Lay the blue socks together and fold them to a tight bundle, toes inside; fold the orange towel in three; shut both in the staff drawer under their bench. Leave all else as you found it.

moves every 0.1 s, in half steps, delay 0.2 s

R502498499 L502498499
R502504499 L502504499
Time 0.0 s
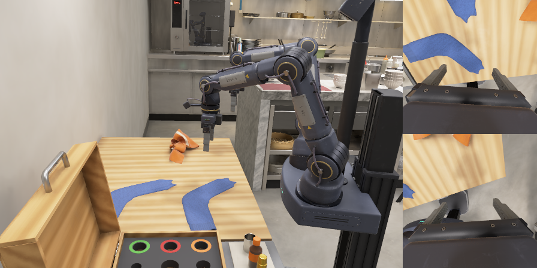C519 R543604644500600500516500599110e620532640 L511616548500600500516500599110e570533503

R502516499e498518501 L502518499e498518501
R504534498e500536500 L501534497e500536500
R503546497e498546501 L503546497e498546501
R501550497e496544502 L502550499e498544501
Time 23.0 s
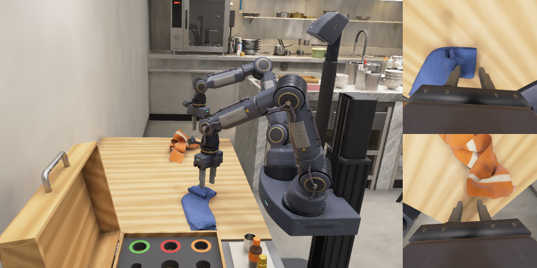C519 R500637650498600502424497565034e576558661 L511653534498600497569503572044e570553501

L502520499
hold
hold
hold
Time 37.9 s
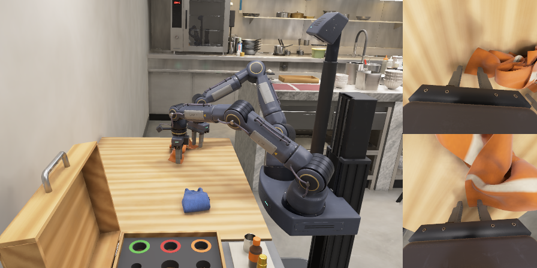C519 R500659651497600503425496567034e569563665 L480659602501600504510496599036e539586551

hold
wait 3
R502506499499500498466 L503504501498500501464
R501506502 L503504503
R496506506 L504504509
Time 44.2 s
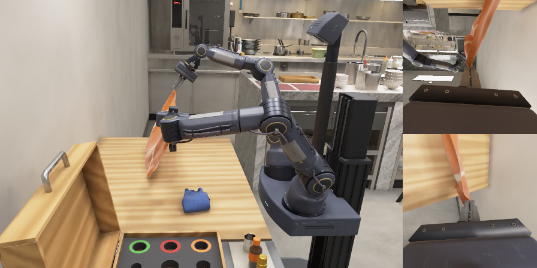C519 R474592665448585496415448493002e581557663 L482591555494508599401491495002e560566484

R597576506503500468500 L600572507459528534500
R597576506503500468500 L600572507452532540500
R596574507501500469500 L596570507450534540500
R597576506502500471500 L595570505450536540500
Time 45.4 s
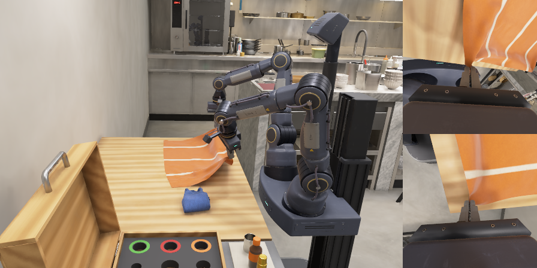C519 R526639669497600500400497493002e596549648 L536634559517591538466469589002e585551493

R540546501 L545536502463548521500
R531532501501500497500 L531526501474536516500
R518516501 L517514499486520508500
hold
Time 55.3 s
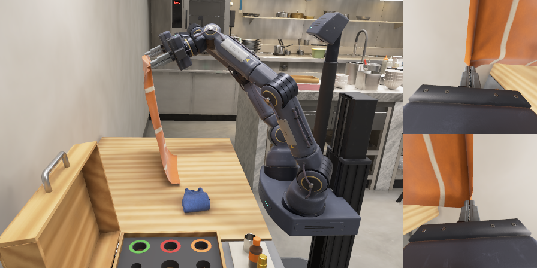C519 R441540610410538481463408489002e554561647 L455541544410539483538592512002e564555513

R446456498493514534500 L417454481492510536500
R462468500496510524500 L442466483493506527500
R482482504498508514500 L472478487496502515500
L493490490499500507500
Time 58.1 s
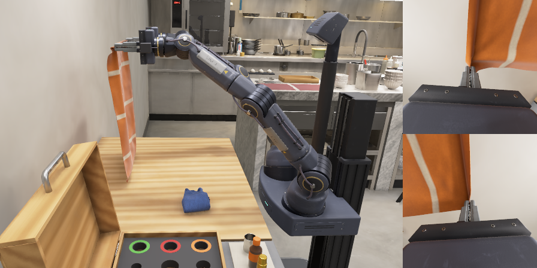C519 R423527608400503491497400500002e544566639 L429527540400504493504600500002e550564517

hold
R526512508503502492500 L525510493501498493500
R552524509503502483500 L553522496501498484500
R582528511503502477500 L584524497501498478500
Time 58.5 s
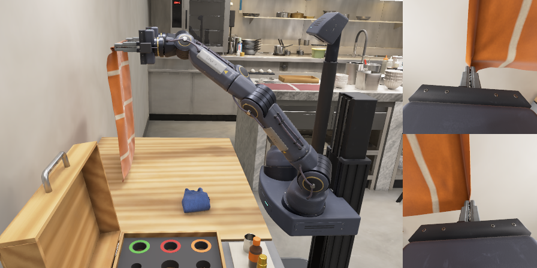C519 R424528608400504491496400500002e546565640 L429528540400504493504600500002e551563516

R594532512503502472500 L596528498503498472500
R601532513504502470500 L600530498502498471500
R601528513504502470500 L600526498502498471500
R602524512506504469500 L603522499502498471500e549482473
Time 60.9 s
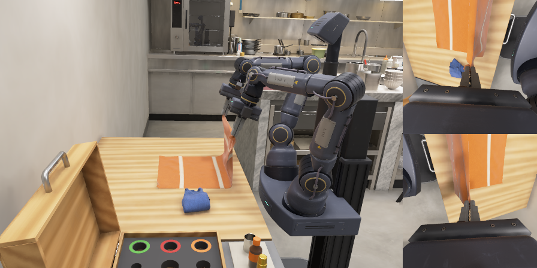C519 R533610617474596497404474493002e624550638 L538610548474596499596526507002e606548491

R545556508503500477500 L545556497499498478500
R526528508503500488500 L524528495499498487500
R513510505
R506502504 L504504494
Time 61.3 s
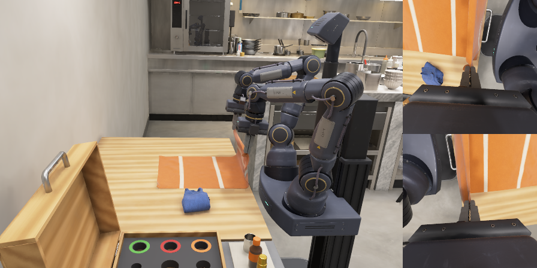C519 R544624618492600498401492493002e623549638 L549624549491600500599509507002e604548491

R504502505
hold
hold
hold
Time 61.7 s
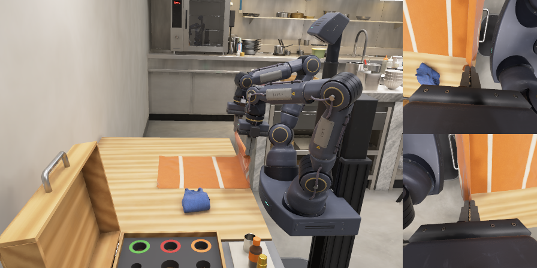C519 R545625618492600498401492493002e623549638 L550625549492600500599508507002e604548491

hold
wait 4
R482508504503500492500 L481508493498500492500
R459514501503500483500 L456516491500500485500
R432526500504500476500 L427526489500500476500
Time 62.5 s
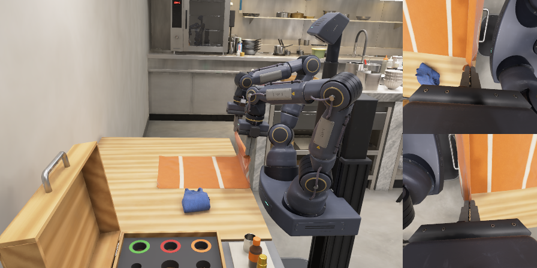C519 R545625618492600498401492493002e623549638 L550625549492600500599508507002e604548491

R417532501505500472500 L414534489500500471500
R410544501505500467500 L407546490499500470500
R414556500505500467500 L411558488499500470500e363548514
R425568499505500472500 L422566487500498471500
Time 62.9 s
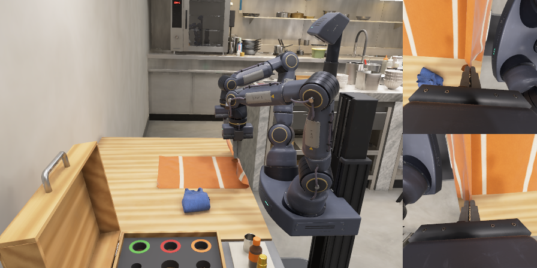C519 R531629617507600499400507493002e595549649 L536629548508600501600492506002e586550494

R434574500505500473500 L431572490500498471500
R450572501504498476500 L448574491500500476500
R461570502505498478500 L458572491499500478500
R475560503503498483500 L472562491499498483500
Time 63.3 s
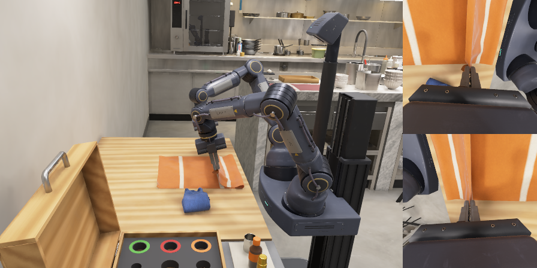C519 R512644615531595501405531494002e554565656 L517644547531595503595468506002e554565498

R484548503503498488500 L483548492499498487500
R495526504503498492500 L495528494
hold
hold
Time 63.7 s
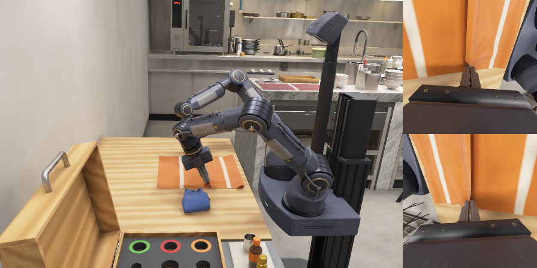C519 R506656615541591502409541494002e543574654 L511655546542591504591458506002e545573500

hold
R504500505502498499532 L501502493497500499532
hold
L504502494
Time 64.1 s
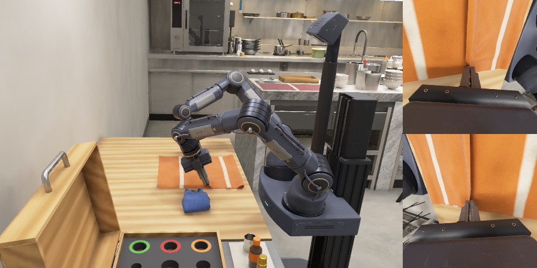C519 R506656615542591502409542494002e543574654 L511656546542591504591458506002e545573500

hold
hold
hold
R502496499501500502500 L502496499501500502500
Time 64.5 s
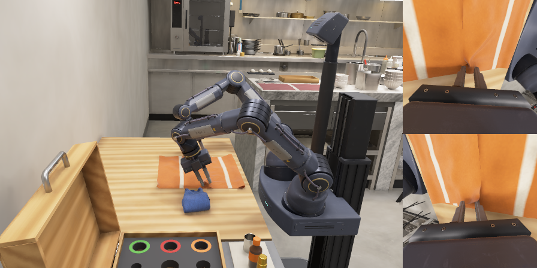C519 R506656616542591503409542494034e543574654 L511656546542591503590458506033e545573501

R497478499500500509500 L496478500501500511500
R488458499499500518500 L488460499498500521500
R469446499499500527500 L471446498497500528500
R444446497499500531500 L446446496499500531500
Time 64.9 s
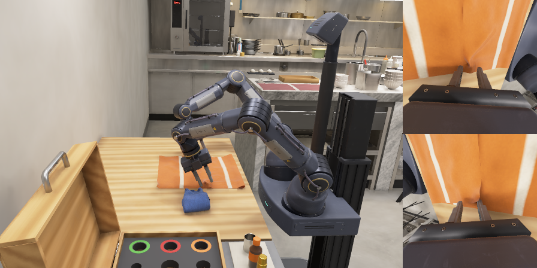C519 R506654616539592503408540494034e545573654 L510654546539592503592461506034e546571500

R420464497499500527500 L420464493498500525500
R402482497498500521500 L404482491499500518500
R394492498499500516500 L397492492500500515500
R395492497498500514500e443544477 L397492492499500516500
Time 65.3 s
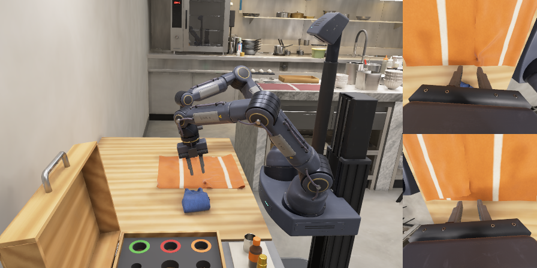C519 R492644615519598502402519494034e546570652 L497644544519598501598481507034e548569502

R398492498500500515500 L402492492499500516500
R407494499500500515500 L411494492500500513500
R427494498499500512500 L429494493499500512500
R450496501500500509500 L450496497500500509500
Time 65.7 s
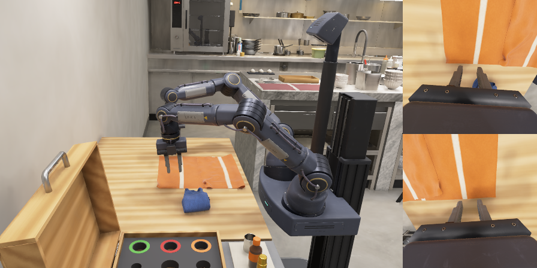C519 R472643615510600500401510494034e537577648 L477643543510600501599490507034e541575507

R476498500 L477496497
L495498498
R502498499
L502500499
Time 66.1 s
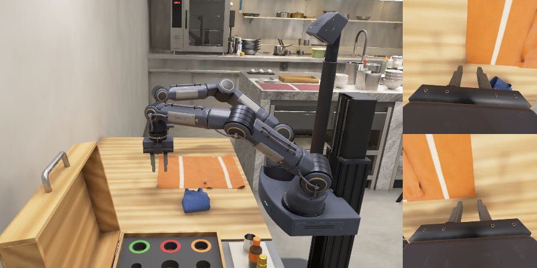C519 R459642615504600500400504493034e531582643 L465642542504600501600496507034e536581512

R502502499 L502502499
R500516496 L502516499
R498534495 L500534500
R496550495 L499550498
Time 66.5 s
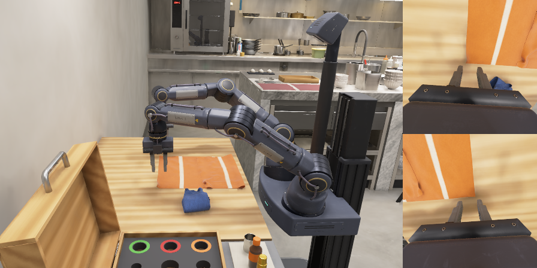C519 R459642615503600500400503493034e531582643 L465642542504600501600496507034e536581512

R497556497 L500558500
R497550499 L502550499
R500536500 L502536499
R502530499 L502530499
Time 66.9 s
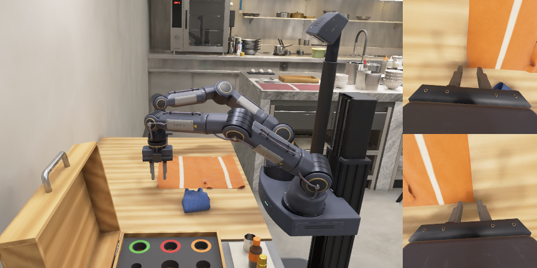C519 R458652614504600500400504493034e529585643 L465652542504600500600496507034e534584511

R504526498 L503528501
R504516498 L502516499
R502506499
hold
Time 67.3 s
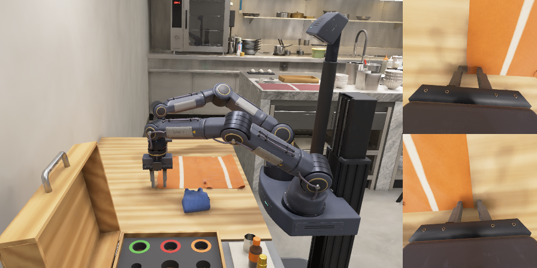C519 R458659614503600500400503493034e528588644 L465659542504600501600496507034e533586510

hold
R504506498500500500466 L504506500500500500466
R506506499 L506506499
R513506499 L513506500
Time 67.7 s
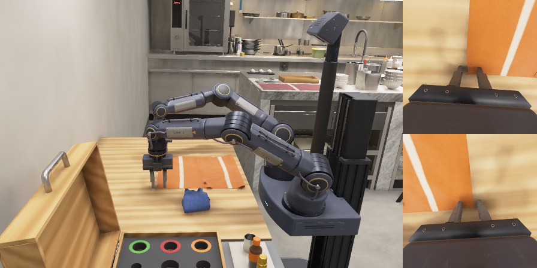C519 R458659614503600500400503493034e528588643 L465659542503600501600497507034e533586510

R518506501 L518506501
R518506501 L520506500
R513506500 L515506500
R512506501 L511506499
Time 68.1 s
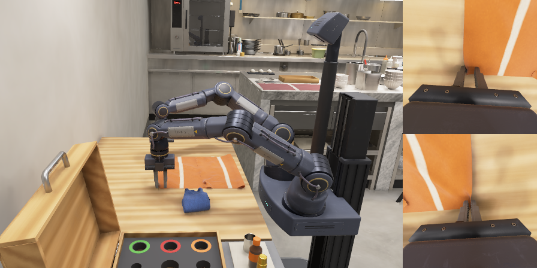C519 R460659614503600500400503493002e529587644 L467659542504600501600496507014e534584509

hold
hold
hold
hold
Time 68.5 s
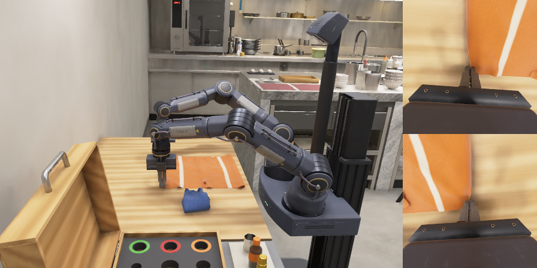C519 R462659614503600500400503493002e530585646 L468659542503600501600497507002e535583508

R512484501500500500500e506496508 L513482500498500501500
R522458501501500502500e519480513 L522456501499500503500
R532432503500500504500 L532432503501500506500
R543420502499500507500 L543422502501500506500
R561424503500500509500 L558426502499500507500
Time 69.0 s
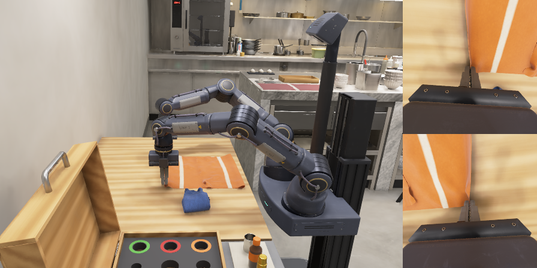C519 R465652614501600500400501493002e535580648 L472651542501600500600499507002e540577507

R577432504500500509500 L574432503500500509500
R592436504500500509500 L589436503499500512500e580438468
R599442505499500512500 L597442504499500512500
R606452506499500512500 L601454504499500512500
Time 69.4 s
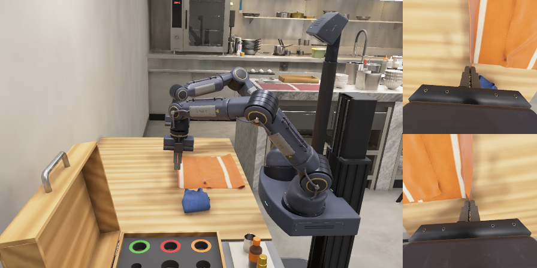C519 R478638615495600500400495493002e547569652 L484638543495600500600505507002e551566503

R609468507499500512500 L604468505499500512500
R611492506500500513500 L607492504500500513500
R613512506500500513500 L610514505500500513500
R608532505499500512500 L604532505499500512500
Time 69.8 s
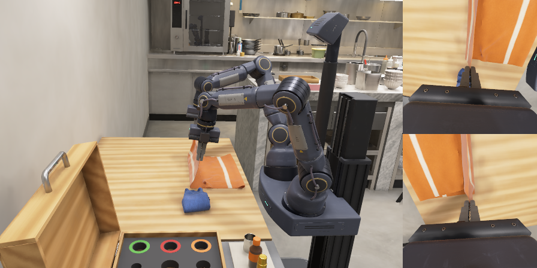C519 R504630617484599499402484493002e580553654 L509630545484599499598516507002e576552496

R604546507499500512500 L599544505499502512500
R596554507499500512500 L592554504501500511500
R586556505499500512500 L583558504501500513500
R566556505499500512500 L563558502501500511500
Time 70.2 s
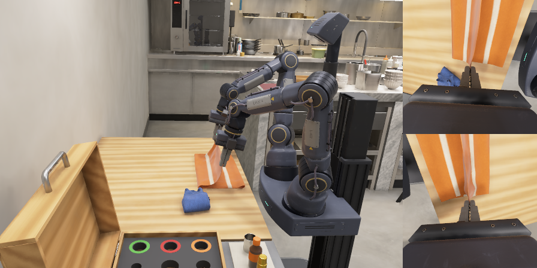C519 R526639619475597499403475494002e606548644 L530639546475597498596525507002e591549494

R550558503498500510500 L547556503500500509500
R534554502500500509500 L534552502499500507500
R525544502501500506500 L525544502499500507500
R513522500 L513524500
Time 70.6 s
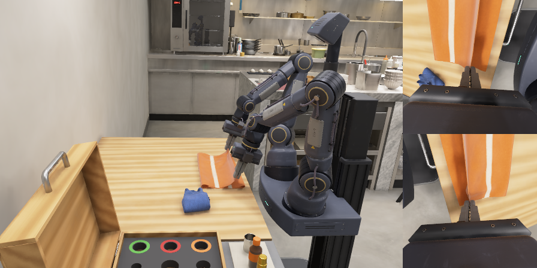C519 R536650619468595498405468494002e615548640 L540650547468595498595532507002e594548494

hold
hold
hold
hold
hold
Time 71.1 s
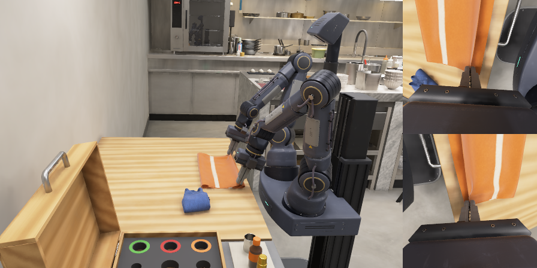C519 R538654619466594498406466494002e614547639 L542654547466594498594534507002e591548496

L500500500
hold
L500500500
hold
hold
R503500501500500500536 L500498500500500500532
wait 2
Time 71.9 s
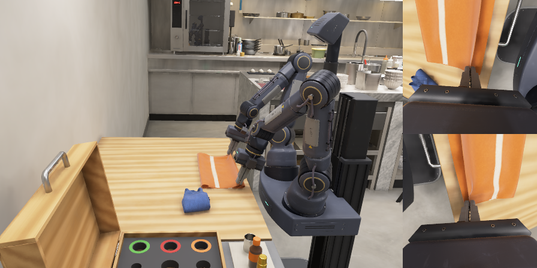C519 R538654619466594498406466494002e614547639 L542655547466594498594534507002e590548496

L502500499
hold
hold
hold
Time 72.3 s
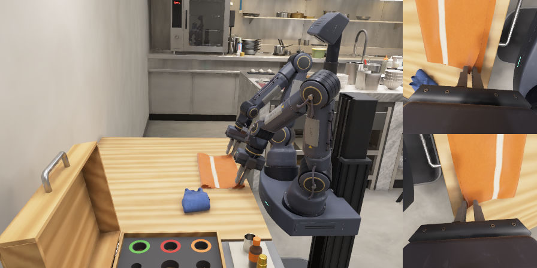C519 R539655620466594498406466494030e614547639 L542655547466594498594534507024e590548496

hold
R502486499 L502488499
R505464498e546506481 L506470499
R501446482499500503500e553508480 L505452491503494501500
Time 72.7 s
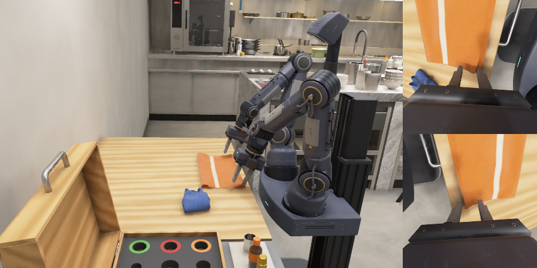C519 R539654620466594498406466494038e615548639 L542654547466594498594534507034e591548496

R488442459499500507500 L495438480507482501500
R468456440499500507500 L477442464512466501500
R450476424502500508500 L458456447516452501500
R443494418500498509500 L448470440519446502500
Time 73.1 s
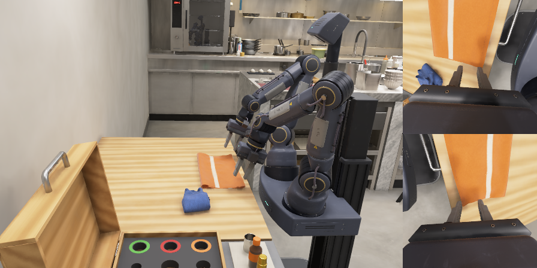C519 R538645616464593498407464494038e622549636 L542645545466594498593534513034e601548492

R449498422497498508500 L451478441519448502500
R451496426497500508500e330530595 L453480445516450501500
R444492420497500512500 L449478442516446501500
R439496409500500513500 L445476437519442502500
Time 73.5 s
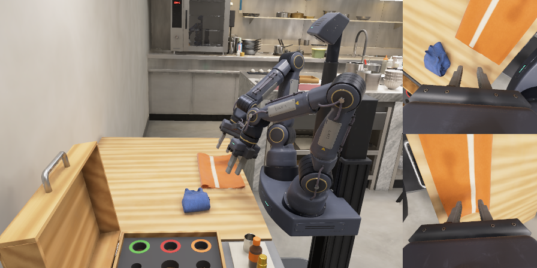C519 R526642598458591497409458494038e592550651 L531637531465594498578530554034e608549490

R439496411499500512500 L443478434521440503500
R441496410499500512500 L442476430521438503500
R442496412499500512500 L442476432521440502500
R442494412499500512500 L445476433521440502500
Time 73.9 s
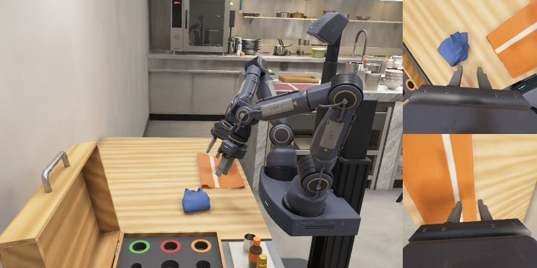C519 R515641581452588497412452494038e565557651 L521633520466594496552522583034e607549490

R445494418499500512500e428532434 L448478438519442502500
R446494421499500512500 L448478440517444503500
R455496435500500509500 L458482451514456502500
R468496453499498507500 L473486466511470504500
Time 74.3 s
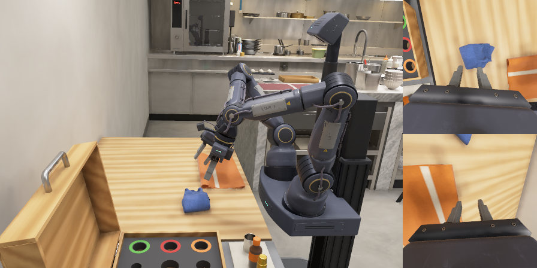C519 R502640562445584496417445494038e545564637 L509628505466594496510508599034e601549490

R486496478 L488492483505484502500
hold
R501498502
hold
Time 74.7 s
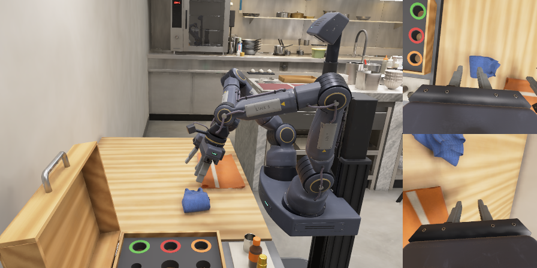C519 R495640551442581496419441494038e539568628 L502626497466594495486500599034e597549490

hold
hold
L503498503
L504498505
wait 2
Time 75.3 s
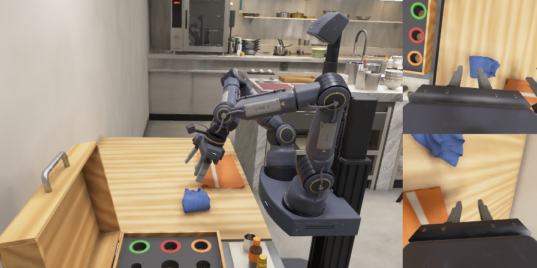C519 R495640551441581495419441494038e539568628 L502626497466594495485500599034e597549490

hold
B498499500
B491498500
B480496500
B470494500
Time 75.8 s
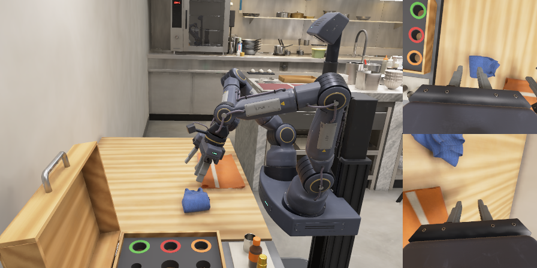C519 R495640552442581495419441494038e539568628 L502626497466594495485500599034e597549490

B461491500
L501498502 B452489500
B445488500
B441487500
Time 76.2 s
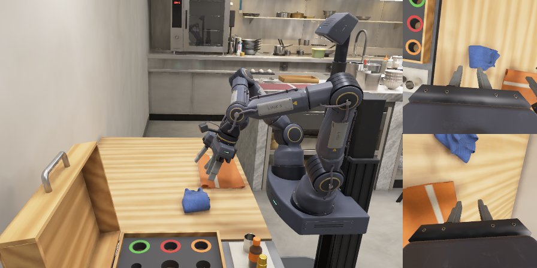C519 R506640555442581495419441494038e551568632 L514626501466594495485500599034e609549493

B437486500
B433485500
B434485500
B435486500
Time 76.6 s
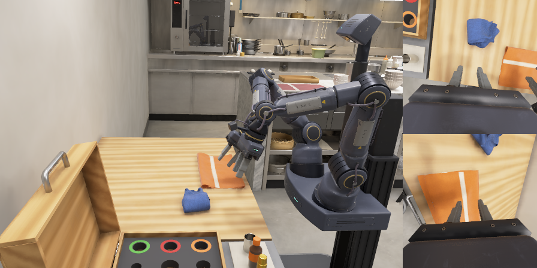C519 R531640562442581495419441494038e576568639 L538626508466594495485500599034e634549501

B438487500
B442487500
B447488500
B455490500
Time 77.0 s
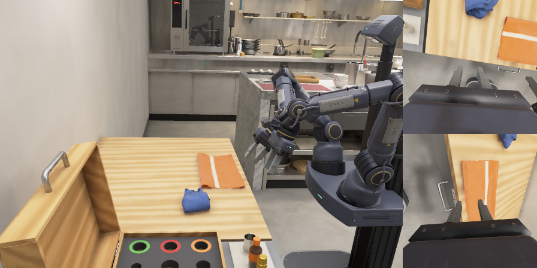C519 R559640571441581495419441494038e603568647 L566626517466594495485500599034e661549509

B463492500
B474494500
B484496500
hold
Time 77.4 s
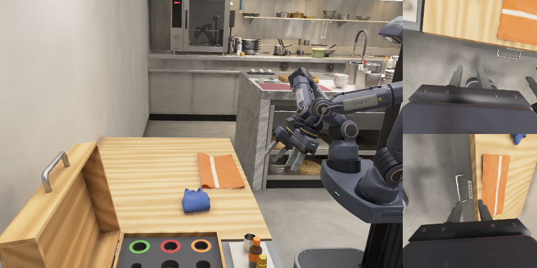C519 R578639577441581495419441494038e623568653 L586625523466594495485500599034e680549515

hold
hold
hold
hold
